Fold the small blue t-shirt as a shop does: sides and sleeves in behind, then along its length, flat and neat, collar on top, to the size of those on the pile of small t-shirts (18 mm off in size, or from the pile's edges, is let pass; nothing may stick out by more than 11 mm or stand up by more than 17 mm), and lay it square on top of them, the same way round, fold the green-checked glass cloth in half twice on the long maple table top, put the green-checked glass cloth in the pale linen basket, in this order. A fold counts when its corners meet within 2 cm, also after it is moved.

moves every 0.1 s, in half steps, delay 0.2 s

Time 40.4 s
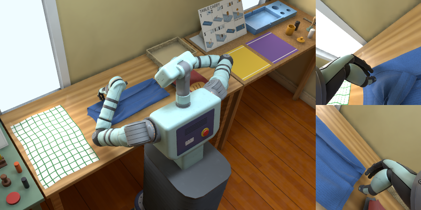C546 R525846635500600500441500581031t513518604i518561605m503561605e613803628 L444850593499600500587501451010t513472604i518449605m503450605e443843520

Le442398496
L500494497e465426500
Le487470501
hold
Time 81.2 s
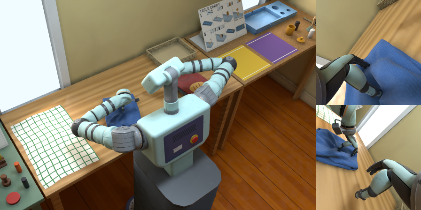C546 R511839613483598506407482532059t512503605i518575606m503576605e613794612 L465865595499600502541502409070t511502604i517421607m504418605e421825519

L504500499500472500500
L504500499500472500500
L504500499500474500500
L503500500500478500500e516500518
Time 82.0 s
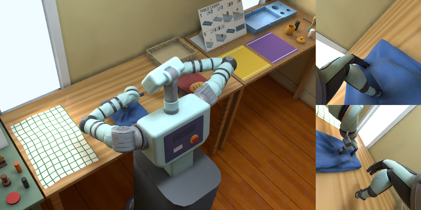C546 R511839613483598506407482532059t512503605i518575606m503576605e613794612 L467865596499600501570502429070t511502604i517420607m504418605e430827527

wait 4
L500500497500500500500
hold
hold
L502500496500502500500
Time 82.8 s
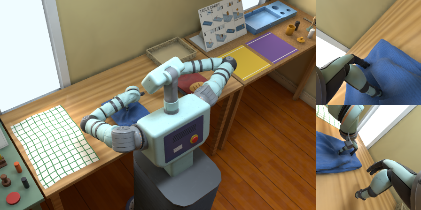C546 R511839613483598506407482532059t512503605i518575606m503576605e613794612 L467865596498600501573502432070t511502604i517420607m504418605e431828528

L503500494500506500500
L503500492500508500500
L505500490500510500500t501501500
L505500490500510500500
L503500492499510499500
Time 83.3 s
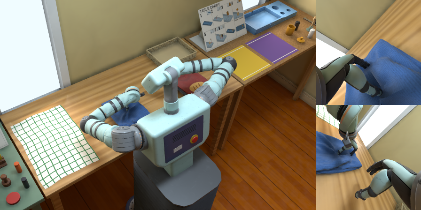C546 R511839613483598506407482532059t512503605i518575606m503576605e613794612 L468865596498600501570502429070t512501604i517420607m504418605e430828527

L505500493499510499500
L505500493500508500500
hold
hold
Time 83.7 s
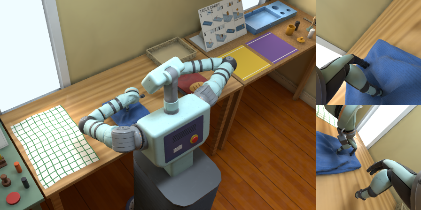C546 R511839613483598506407482532059t512503605i518575606m503576605e613794612 L468865595498600501564502424070t513502604i517420607m503418605e429828526

hold
B499499500
B493495500
B484487500
B474479500
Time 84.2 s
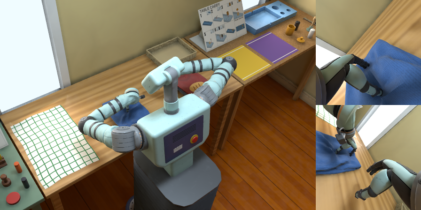C546 R511839613483598506407482532059t512503605i518575606m503576605e614794612 L469865595498600501563502423070t513502604i517420607m503418605e429828525

B465472500
B458466500
B454463500
B453462500
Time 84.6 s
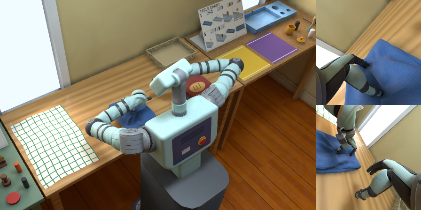C546 R524839609484598506407483532059t512503605i518575606m503576605e627794608 L481865591498600501563502422071t511502604i517419607m503417605e442828522

B454462500
B456465500
B461469500
B469474500
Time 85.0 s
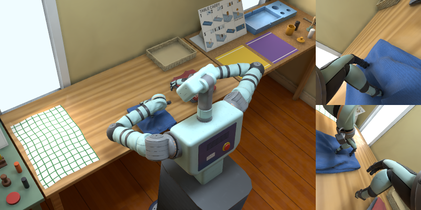C546 R550839602483598506407482532059t512503605i518575606m503576605e652794601 L508865584498600501563502422071t511502604i517420607m503418605e467828515

B478482500
B487490500
hold
hold
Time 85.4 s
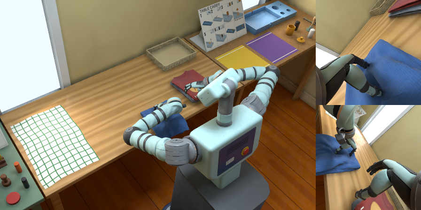C546 R568839597483598506407482532059t512503605i518575606m503576605e669795597 L526865579498600501563502422071t512502604i517420607m503418605e485828510

hold
R503496497
hold
hold
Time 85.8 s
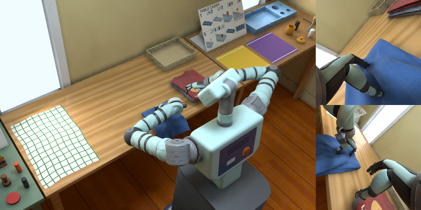C546 R568839597484598506407483532059t512503605i518575606m503576605e671795596 L526865579499600501563502422072t513504604i517420607m504419605e486828509

hold
hold
L500498497
hold
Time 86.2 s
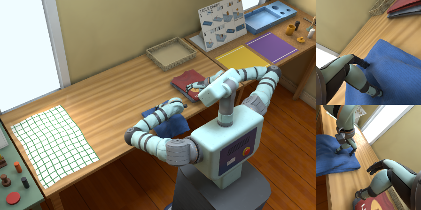C546 R569839597483598506407482532059t512503605i518575606m503576605e671794596 L527865579498600501563502422071t512503604i517420607m503418605e486828509

L500498497
hold
L499498499
L497498500 B499500500
L497498503 B497500500
L494498505 B495500500
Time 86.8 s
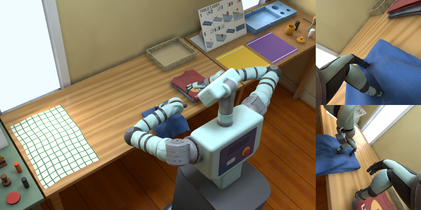C546 R569839597483598506407482532059t512503605i518575606m503576605e671794596 L526865579498600501563502422071t512503604i517420607m503418605e486828509

L493498507 B494500500
L491498508 B493500500
L490498512 B491500500
L487498515 B489500500
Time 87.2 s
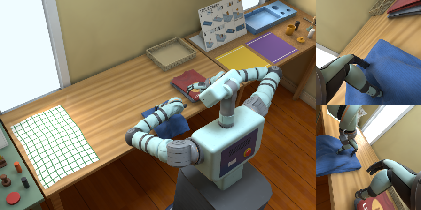C546 R570839595483598506407482532059t512503605i518575606m503576605e672794594 L526865579498600501563502422071t512503604i517420607m503418605e487827508

L485498516 B488500500
L484498518 B487500500
L484498521 B487500500
L482498522 B486500500
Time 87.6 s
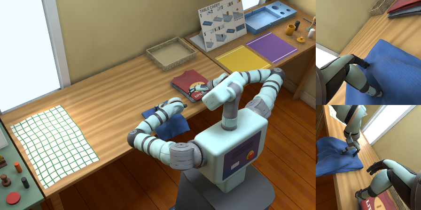C546 R573839591483598506407482532059t512503605i518575606m503576605e675794591 L526865579498600501563502423071t512503604i517420607m503418605e490826505

L481498523 B485500500
L482498522 B484500500
L482498522 B484500500
L481498523 B484500500
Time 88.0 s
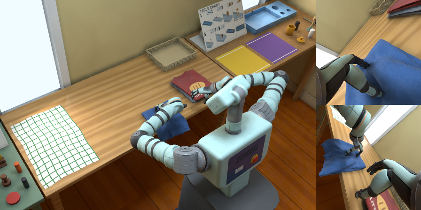C546 R577839586483598506407482532059t512503605i518575606m503576605e679794586 L526865579498600501563502423071t512503604i517421607m503419605e494825502

L479500525 B484500500
L481498523 B484500500
L481498523 B484500500
L482498522 B485500500
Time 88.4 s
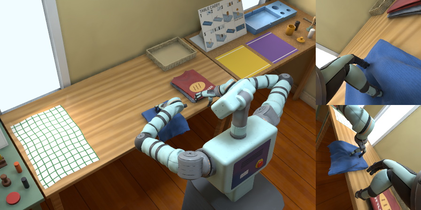C546 R581839580483598506407482532059t512503605i518575606m503576605e683794580 L526865579498600501563502423071t512503604i517420607m503418605e499823498

L482498519 B486500500
L482500519 B486500500
L484498518 B487500500
L487498515 B489500500
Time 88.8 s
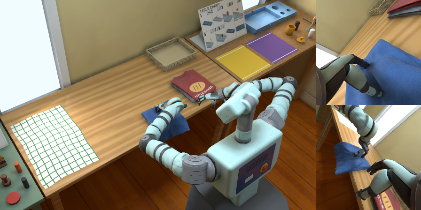C546 R585839575483598506407482532059t512503605i518575606m503576605e687794574 L526865579498600501563502423071t512503604i517420607m503418605e504821494

L488500514 B490500500
L488500514 B491500500
L490498509e504490507 B492500500
L493498507 B494500500
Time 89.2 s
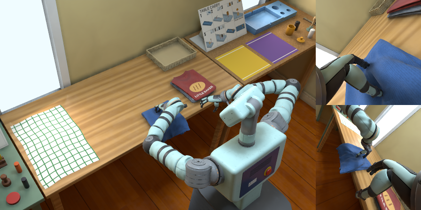C546 R588839571483598506407482532059t512503605i518575606m503576605e690794570 L526865579498600501563502423071t512503604i517420607m503418605e509820492

L496498504 B496500500
L496500501 B497500500
hold
L500498497
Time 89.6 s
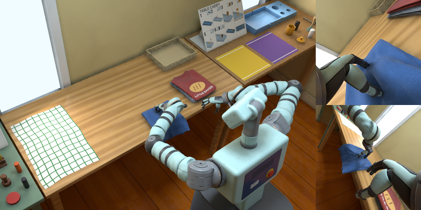C546 R589839569483598506407482532059t512503605i518575606m503576605e691794568 L526865579498600501563502423071t512503604i517420607m503418605e511819491

hold
hold
hold
L500496497
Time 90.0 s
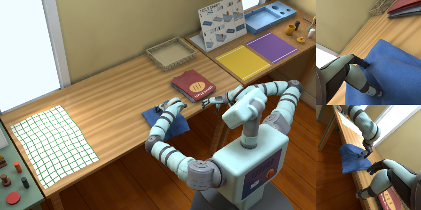C546 R589839568483598506407482532059t512503605i518575606m503576605e692794568 L526865579498600501563502423071t512503604i517420607m503418605e512819491

Re499532499
Re499562496
Re496580493
Re489592488
Re482598484
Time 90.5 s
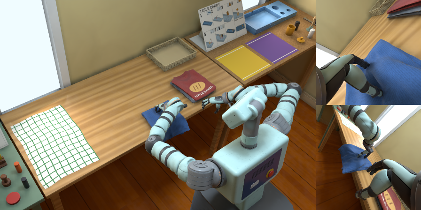C546 R589839568483598506407482532059t512503605i518575606m503576605e692800567 L526864579498600501563502422071t512503604i517420607m503418605e512818491

Re474602478
Re464604473
Re455602468
Re445598464
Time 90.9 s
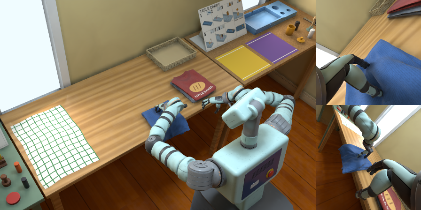C546 R589839568483598505407482532059t512503605i518575606m503576605e689821563 L526864579498600501563502423071t512503604i517420607m503418605e511819491

Rt500495500i500505500m500504500e442586461
R497500494501502501500t500490500i500510500m500510500
R498502491503504506500e488530475
R499504487502506511500e496532469
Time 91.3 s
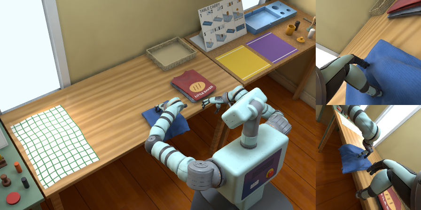C546 R589839568483598505407482532061t512502605i518576606m503576605e678842555 L526864579498600501563502423071t512503604i517420607m503418605e511819491

R498508486502510514500i500501500
R495512483503512519500
R494516479503512521500t500499500
R492520477503512521500e495556412
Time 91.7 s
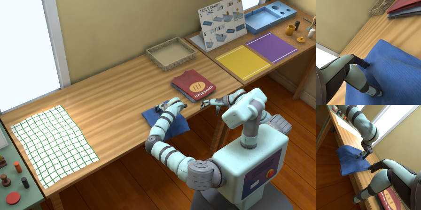C546 R589841567476597508410475536079t512494604i518585605m503585605e677850548 L526864579498600501563502423071t512503604i517420607m503418605e511819491

R491520478505514523500e468568380
R490522480503514524500e421578331
R490526480503514524500e418556325
R488526478505516523500e472520369
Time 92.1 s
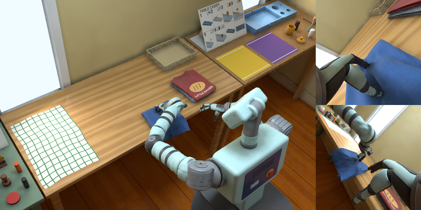C546 R587845563461591513420459544080t512493604i518585605m503585605e674863528 L527864579498600501563502423071t512503604i517420607m503418605e512818491

R488526478505516523500e515500413
R488528481503514524500e528492430
R487530482506510524500
R484530482512508525500
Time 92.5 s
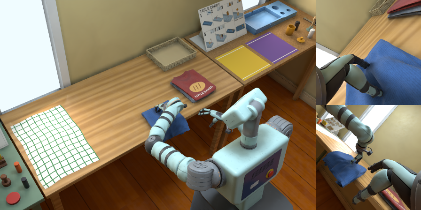C546 R583851559447582521434444551080t512493604i518585605m503585605e666869497 L526864579498600501563502422071t513503604i517420607m504418605e512819491

R484532482515508522500
R484534482516506523500
R481536482516506523500
R482538484515506522500
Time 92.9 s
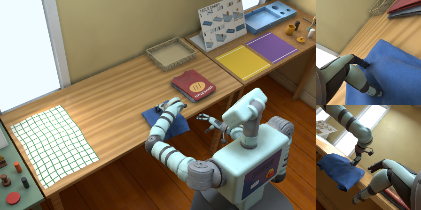C546 R580858556436570532449430550080t512493604i518585605m503585605e671867484 L526864579498600501563502423071t512503604i517420607m504418605e512818491

R484538482515506522500
R486532485512504519500
R489526488511502515500
R492518491508502512500
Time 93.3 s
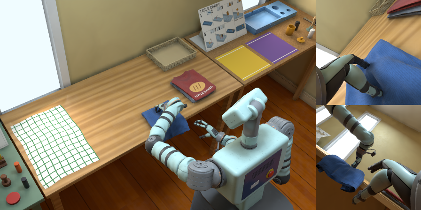C546 R575867552427554543464417543080t512493604i518585605m503585605e675865481 L526864579498600501563502423071t512503604i517420607m504418605e512818491

R493510493504502507500
hold
hold
hold
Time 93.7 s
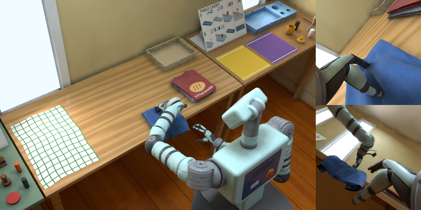C546 R573872551424545547472412538080t512493604i518585605m503585605e675866484 L526864579498600501563502423071t512503604i517420607m504418605e512818491

hold
hold
R500498500
hold
R500498500
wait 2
Ri500502499m500502500
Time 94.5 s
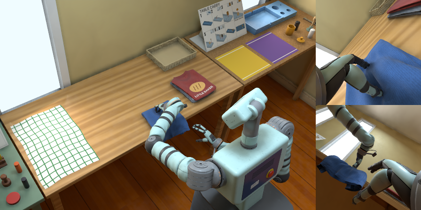C546 R573872551424545547472412538080t512493604i518585605m503585605e675866484 L526864579498600501563502423071t512503604i517420607m504418605e512818491

Rt501500500i501503499m500508499
Rt501502501m501508499
Rt501503500m501508498
Ri501503499m501508498
Rt500498500i501503499m500508498
Rt500498500i501503499m500507498
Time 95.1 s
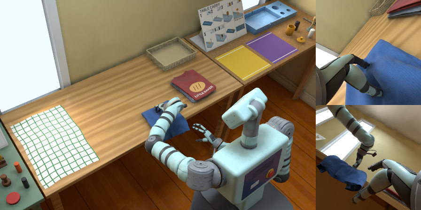C546 R573872551424545547472412538081t513494605i518587605m504593604e675866484 L526864579498600501563502423071t512503604i517420607m504418605e512818491

Ri500503499m500507497
Rt500498500i500503499m500507497
Ri500503499m500507497
Rt500501500i500503499m500507496
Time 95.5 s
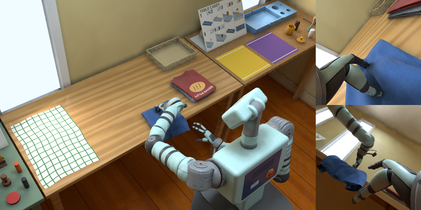C546 R573872551424545547472412538081t513493604i519590604m504603601e675866484 L526864579498600501563502423071t512503604i517420607m504418605e512818491

Rt500501500i500503499m500506497
Rt500502500i500503498m500505497
Rt500503500m500501500
Rt500502500i500503499m500503499
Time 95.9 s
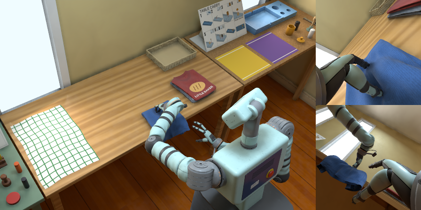C546 R573872551424545547472412538081t513494604i519593603m504611597e675866484 L526864579498600501563502423071t512503604i517420607m504418605e512818491

Rt501500500
Rt500499500m500503499
Ri501503498m500503498
Rt500499499i501503498m500503498
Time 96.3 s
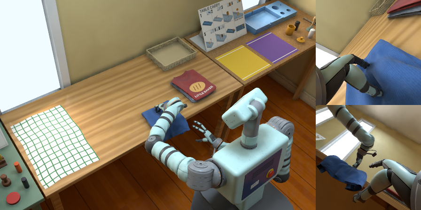C546 R573872551424545547472412538081t514495604i519595602m504615596e675866484 L526864579498600501563502423071t512503604i517420607m504418605e512818491

Rm500503498
Rt500499500i500506497
Rt500498500i500506496m500502499
hold
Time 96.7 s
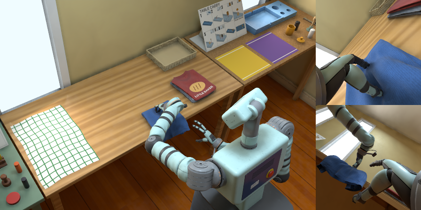C546 R573872551424545547472412538081t514494604i520599600m504619594e675866484 L526864579498600501563502423071t512503604i517420607m504418605e512818491

Ri500503498m500502499
Ri500503498m500502499
Rt501501500
Rt501497499i501503498m500502499
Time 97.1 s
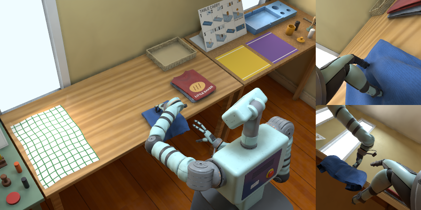C546 R573872551424545547472412538081t514492604i520603597m504621592e675866484 L526864579498600501563502423071t512503604i517420607m504418605e512818491

Rt503500500
Rt503500500
Ri500503498
Rt502500500
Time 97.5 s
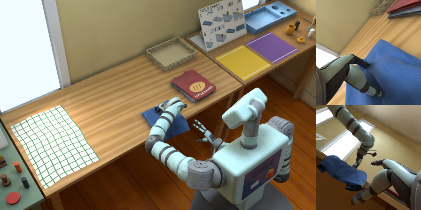C546 R573872551424545547472412538081t516491603i521606595m504624591e675866484 L526864579498600501563502423071t512503604i517420607m504418605e512818491

Rt502500500i500503498
Rt502499500i500503498
hold
Ri500503498
Rt498500500
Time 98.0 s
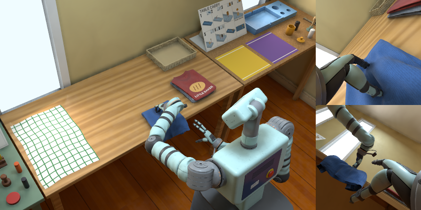C546 R573872551424545547472412538081t519491603i521610592m504624591e675866484 L526864579498600501563502423071t512503604i517420607m504418605e512818491

Ri500502498
Ri500503498
hold
R501498499501500501500
R500498500503500503500i501502498
R499498499506500503500i501502498
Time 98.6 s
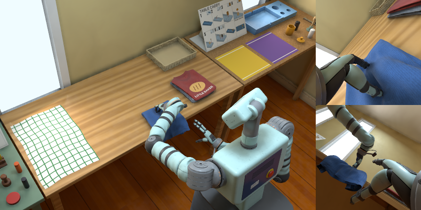C546 R573872551424544547472412538081t517491603i521613590m504624591e675866484 L526864579498600501563502423071t512503604i517420607m504418605e512818491

R497502500510500507500i500502498
R497504503512500510500i500502498
R497502503515500511500
R496504501515500511500
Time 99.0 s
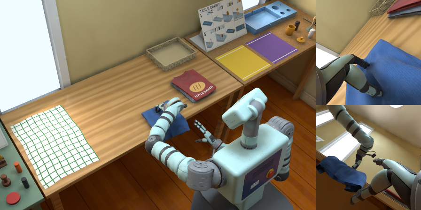C546 R573872551422538549476409533081t517491603i522615587m504624591e675866486 L526864579498600501563502423071t513503604i517420607m504418605e512818491

R494504503516500512500
R494504503516500512500
R494504503515500511500
R494504503515500511500
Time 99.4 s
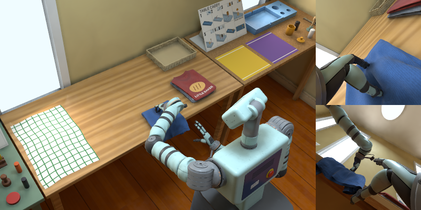C546 R571873552419525553484404522081t517491603i522616586m504624591e674867492 L526864579498600501563502423071t512503604i517420607m504418605e512818491

R496504501516500512500t499500500
R494504503516500512500
R494504503514500512500
R497504503512500510500
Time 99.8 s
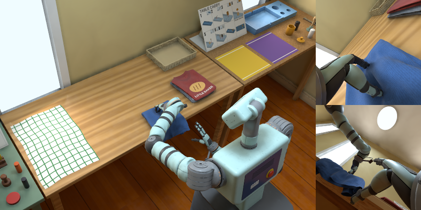C546 R570874553418511556493401509081t517491603i522616586m504624591e671868498 L526864579498600501563502423071t512503604i517420607m504418605e512818491

R497502503510500507500
R497500500506500503500
R499498499503500500500
hold
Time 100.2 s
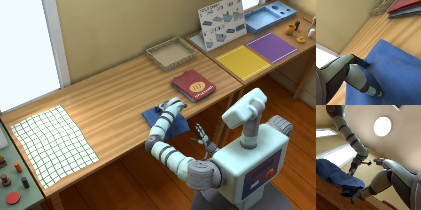C546 R569875554417501556500400501081t516491603i522616586m504624591e667869502 L526864579498600501563502423071t512503604i517420607m504418605e512818491

hold
R497498503
R494498505
R491498511
R488498516
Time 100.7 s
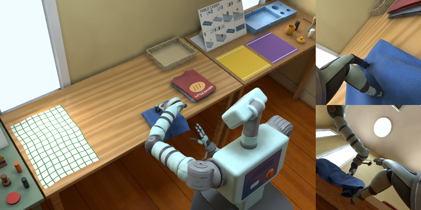C546 R569875554417500556500400500081t516491603i522616586m504624591e666869503 L526864579498600501563502423071t512503604i517420607m504418605e512818491

R485500519
R482500522
R481498523
R479498525
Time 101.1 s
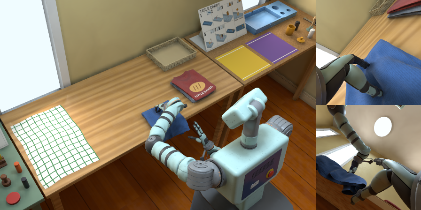C546 R566876558417500556500400500081t516491603i522616586m504624591e663870506 L526864579498600501563502423071t512503604i517420607m504418605e512818491

R481498526500500500500
R481498526
R478496529
R476496530
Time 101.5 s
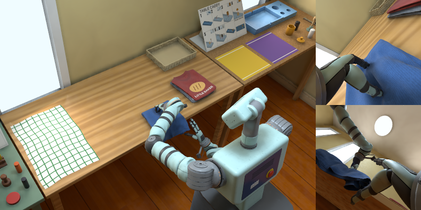C546 R562876564417500556500400500081t516491603i522616586m504624591e658870511 L526864579498600501563502423071t512503604i517420607m504418605e512818491

R478496529
R481494526
R488490516
R495486507
